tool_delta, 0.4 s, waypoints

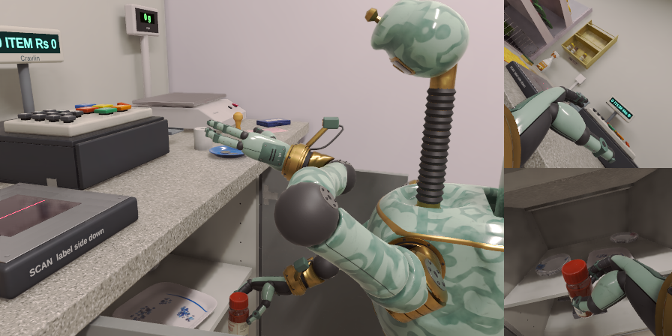R -21 515 739, -58 55 -61, -72 1 69, 35, tips 13 17 104, 18 65 105, 3 64 105. L -30 128 725, -54 -19 82, 80 18 57, 81, tips 13 10 103, 18 -89 104, 3 -89 105. Camera 644, 0 27 96, 100 0 0

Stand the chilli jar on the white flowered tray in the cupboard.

R489641522485500510485t503519495i499486497m500494498 L500500500
